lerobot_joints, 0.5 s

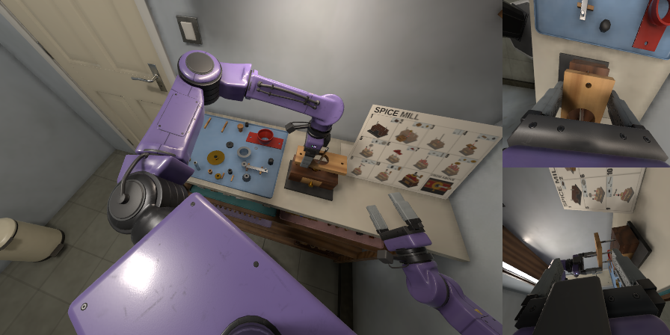R joints 102 72 39 124 96 -41 -93, 490 -147 179, 67 74 0, 0 0 -100, 94. L joints 107 32 66 93 -50 -89 15, 526 126 149, 0 0 -100, 92 39 0, 79. Torso joints 810. Base. Head 40 58. Camera 103 44 661, 41 34 -85, 64 -77 0
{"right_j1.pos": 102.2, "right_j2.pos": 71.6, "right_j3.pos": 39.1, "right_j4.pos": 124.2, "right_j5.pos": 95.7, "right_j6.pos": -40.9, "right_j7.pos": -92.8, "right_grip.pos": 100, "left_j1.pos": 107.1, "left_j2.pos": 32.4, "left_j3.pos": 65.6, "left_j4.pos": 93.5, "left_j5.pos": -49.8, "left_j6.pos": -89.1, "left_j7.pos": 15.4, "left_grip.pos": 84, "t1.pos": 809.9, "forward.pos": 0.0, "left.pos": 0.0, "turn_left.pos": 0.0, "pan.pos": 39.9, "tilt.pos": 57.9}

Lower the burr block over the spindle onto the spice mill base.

{"right_j1.pos": 102.2, "right_j2.pos": 71.6, "right_j3.pos": 39.1, "right_j4.pos": 124.2, "right_j5.pos": 95.7, "right_j6.pos": -40.9, "right_j7.pos": -92.8, "right_grip.pos": 100, "left_j1.pos": 105.8, "left_j2.pos": 32.3, "left_j3.pos": 65.3, "left_j4.pos": 93.3, "left_j5.pos": -51.4, "left_j6.pos": -87.6, "left_j7.pos": 15.0, "left_grip.pos": 74, "t1.pos": 809.9, "forward.pos": 0.0, "left.pos": 0.0, "turn_left.pos": 0.0, "pan.pos": 39.9, "tilt.pos": 57.9}
